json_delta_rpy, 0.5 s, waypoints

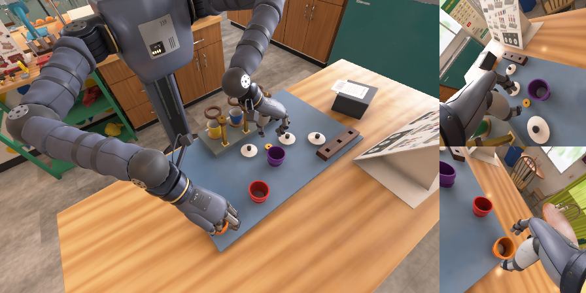R 685 -209 93, 0 0 -100, 86 50 0, 71, tips 15 4 124, 24 90 126, 6 90 125, -10 41 66, -21 39 60. L 587 90 99, 0 0 -100, -51 -86 0, 35, tips 15 -22 124, 23 -72 125, 6 -72 125, -10 -40 66, -21 -39 60. Base. Camera 860 -269 589, -54 32 -78, 61 78 -10

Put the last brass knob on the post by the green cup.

{"right": {"position": {"x": -0.3, "y": -0.5, "z": 0.2}, "thumb": {"thumb_x": 0.1, "thumb_y": 0.5, "thumb_z": -0.1}, "index": {"index_x": 0.0, "index_y": 0.2, "index_z": 0.0}, "middle": {"middle_x": -0.1, "middle_y": 0.0, "middle_z": -0.4}, "ring": {"ring_x": 0.0, "ring_y": 0.1, "ring_z": -0.5}, "little": {"little_x": -0.2, "little_y": 0.4, "little_z": -0.4}}, "left": {"position": {"x": -0.5, "y": 0.3, "z": -62.5}, "rotation": {"roll": 0.0, "pitch": 0.0, "yaw": 0.5}, "thumb": {"thumb_x": 0.3, "thumb_y": -0.2, "thumb_z": -0.3}, "index": {"index_x": 0.0, "index_y": -0.2, "index_z": 0.0}, "middle": {"middle_x": 0.0, "middle_y": 0.1, "middle_z": 0.0}, "ring": {"ring_x": -0.1, "ring_y": 0.1, "ring_z": -0.3}, "little": {"little_x": 0.3, "little_y": 0.0, "little_z": 0.0}}, "base": {"forward": 0.2, "left": 0.0, "turn_left": 0.0}}
